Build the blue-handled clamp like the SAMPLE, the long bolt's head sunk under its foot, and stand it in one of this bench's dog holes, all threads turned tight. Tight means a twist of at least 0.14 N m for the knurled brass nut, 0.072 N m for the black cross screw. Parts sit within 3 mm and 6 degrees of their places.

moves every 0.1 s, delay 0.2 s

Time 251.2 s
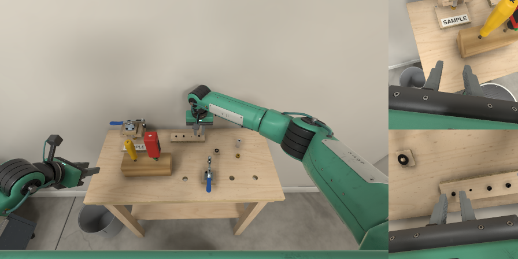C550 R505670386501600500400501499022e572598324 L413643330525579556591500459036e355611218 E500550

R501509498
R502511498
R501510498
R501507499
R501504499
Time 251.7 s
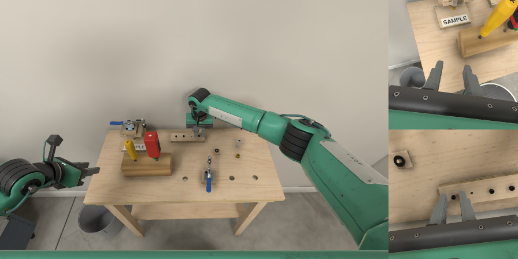C550 R505675386501600500400501499022e571600323 L413643330525579556591500459036e355611218 E500550

R501501499
R501500499
R501499499500500501478
hold
R501499499500500500500
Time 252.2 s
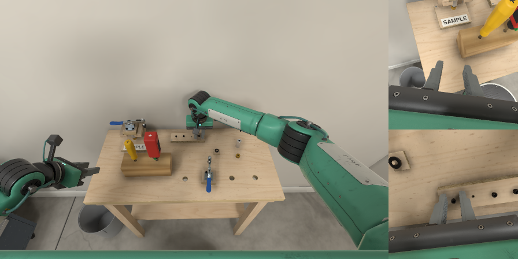C550 R505677386501600500400501499022e571601323 L413643330525579556591500459036e355611218 E500550

hold
hold
hold
R501496499
R501492499
R501485498500504500500
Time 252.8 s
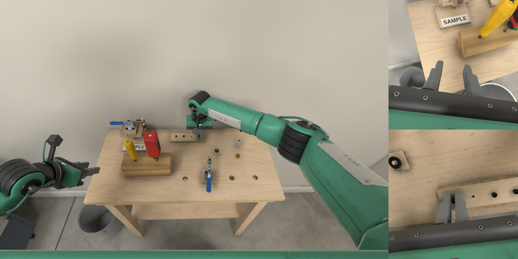C550 R505677386500600500400500499008e571600323 L413643330525579556591500459036e355611218 E500550

R502480495500510500500
R502478486501519500500
R502478476502528500500
R503481468502531501500e524508491
R504484461501531501500e523512489
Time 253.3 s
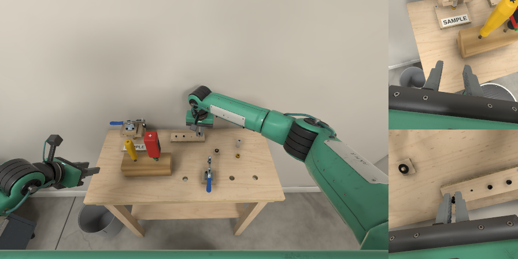C550 R506668382501600501402500521008e578599322 L413643330525579556591500459036e355611218 E500550

R504485456500531500500e521513488
R503486455500531500500
R503487455499532501500
R504489455498532501500
R504492454498532501500
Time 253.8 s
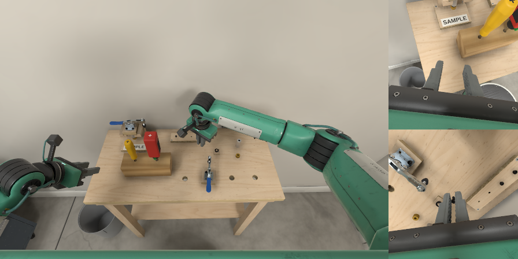C550 R507659360501600503431498572008e590606316 L413643330525579556591500459036e355611218 E500550

R504496455498533501500
R504503461499534500500e506523480
R503509469500533500500e502524479
R502515480500526500500
R502520490500517500500
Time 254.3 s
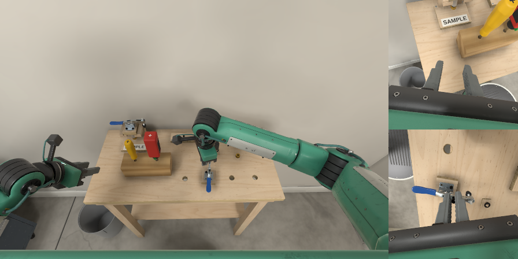C550 R508658336500600500493500600008e595617305 L413643330525579556591500459036e355611218 E500550

R501518496500508500500
R501512499
R501505500
R501501499
hold
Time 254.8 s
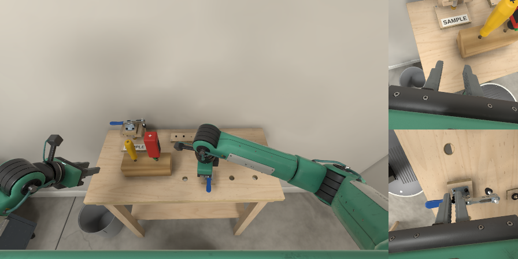C550 R509666334500600500508500600008e595621301 L413643330525579556591500459036e355611218 E500550

hold
R502503500500501501500
R502508500
R502512500500501500500
R502513500
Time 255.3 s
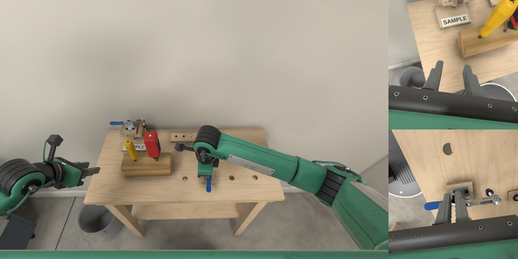C550 R509668334500600500509500600008e596622301 L413643330525579556591500459036e355611218 E500550

R502510499
R501506499
R501503499
R501501499
R501501499
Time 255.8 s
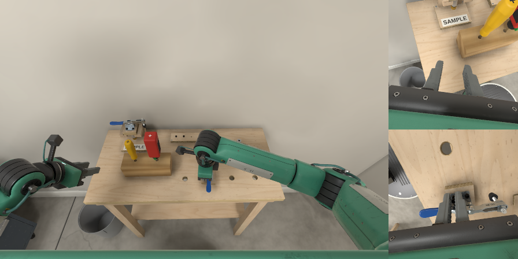C550 R509673334500600500510500600008e595623300 L413643330525579556591500459036e355611218 E500550

R501502499
hold
R501501499
hold
hold
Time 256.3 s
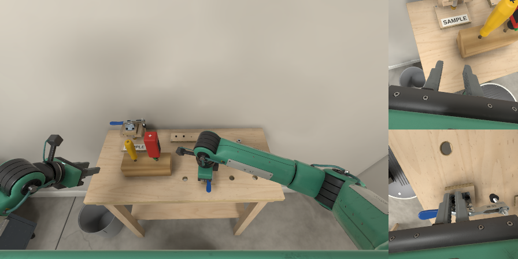C550 R509674334500600500510500600008e595623299 L413643330525579556591500459036e355611218 E500550

hold
R501500499
R501501499500500501510
R501500498500500501508
hold
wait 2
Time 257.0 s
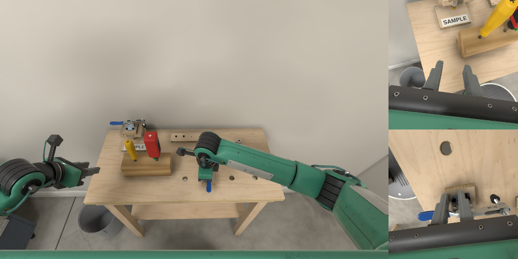C550 R509675334499600500509500600016e596623299 L413643330525579556591500459036e355611218 E500550

R500496500
R500490500
R498480500
R496473500500497500500
R492469505500487500500e492489515
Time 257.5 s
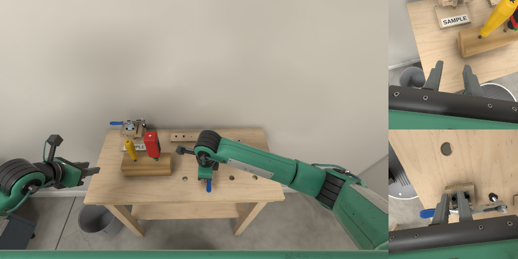C550 R509670334499600500509500600016e596622300 L413643330525579556591500459036e355611218 E500550

R489469513501477500506
R486475524501470500500
R485483535500466501500
R484491543501465501500
R483496547502465501500
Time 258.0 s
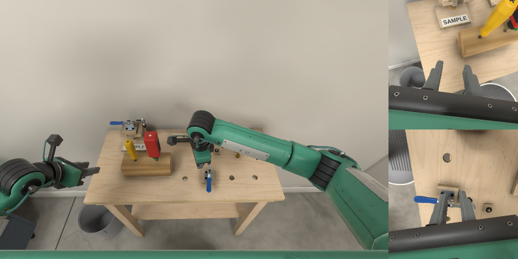C550 R502657345499600500465499594022e589611312 L413643330525579556591500459036e355611218 E500550

R483497548502466500500e471479520
R483498549502467500500e468480518
R484501548501468500500e465480517
R485504547501468499500e461481514
R487510542500467499500e458485510
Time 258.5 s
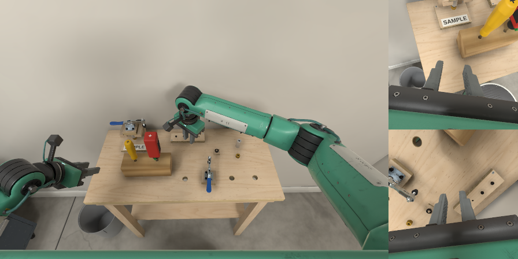C550 R493656372498600501416498554022e574599323 L413643330525579556591500459036e355611218 E500550

R490517536500467499500
R494524524500472499500
R497526513500479499500
R500522504501488500500
R501514500
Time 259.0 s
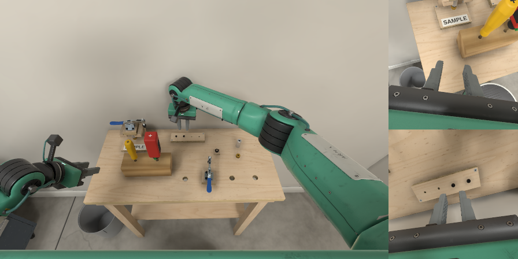C550 R488668389500600499400500501022e554594326 L413643330525579556591500459036e356611218 E500550

R502506499500499500500
hold
hold
hold
R501502498
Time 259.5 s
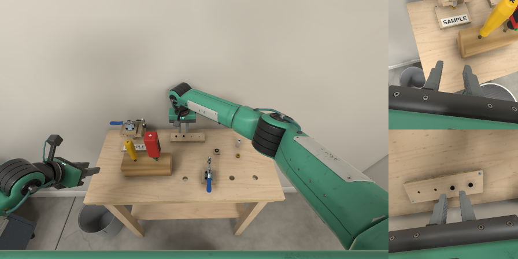C550 R487670389500600499400500499022e552596325 L413643330525579556591500459036e355611218 E500550

R501506498
R501510497
R501511497
R501509498
R501506499
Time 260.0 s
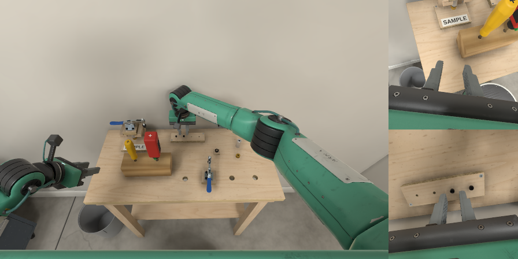C550 R488675389500600499400500499022e551597324 L413643330525579556591500459036e355611218 E500550

R501504499
R501502499
hold
hold
R501499499501500500478
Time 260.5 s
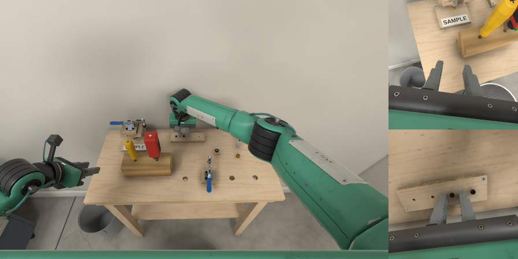C550 R487677389500600499400500499022e550598324 L413643330525579556591500459036e355611218 E500550

hold
hold
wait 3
R501495498
R501491498500501500500
R502485497500505500500
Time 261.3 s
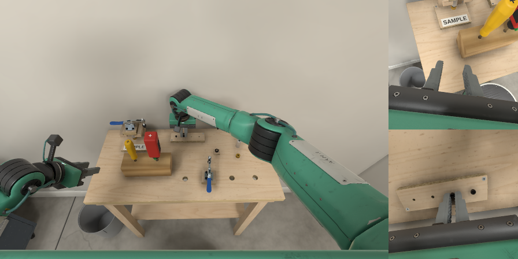C550 R487677389500600500400500499008e550598324 L413643330525579556591500459036e355611218 E500550

R504480494500511500500
R510477485500520500500
R517478475500528500500e536506499
R523481467500530499500
R525484462499530499500
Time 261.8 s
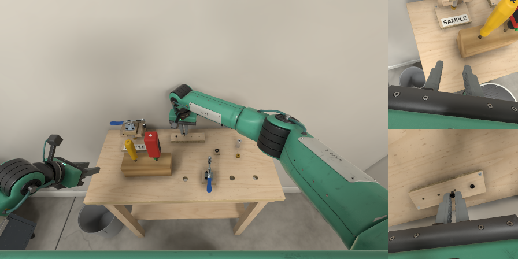C550 R490668385501600500403500522008e563598325 L413643330525579556591500459036e356611218 E500550

R526485459499530499500
R527486458499530499500
R527486458499531500500
R528488458499531500500e535516481
R528491458500532500500
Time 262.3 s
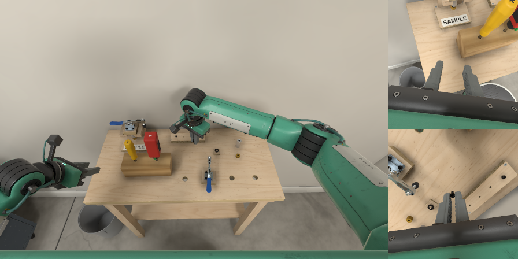C550 R503659364502600499430502572008e586603318 L413643330525579556591500459036e355611218 E500550

R527496459500533500500
R524503464501534501500
R521510470501533500500
R514517481500527500500
R507521490500519500500
